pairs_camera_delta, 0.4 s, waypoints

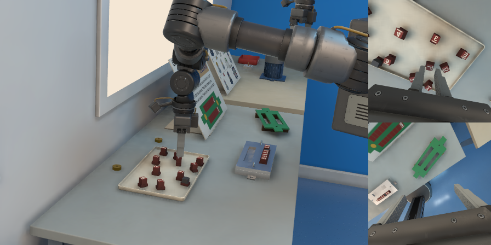R 413 -288 1710, -7 95 31, 60 -21 77, 110. L -11 81 1388, -7 95 31, 1 -31 95, 23. Camera 561, 7 -95 -31

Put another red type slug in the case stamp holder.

R: position x=+0 y=+0 z=+0 | L: position x=+0 y=+22 z=+7 rotation rx=+0.1 ry=-0.1 rz=+0.0
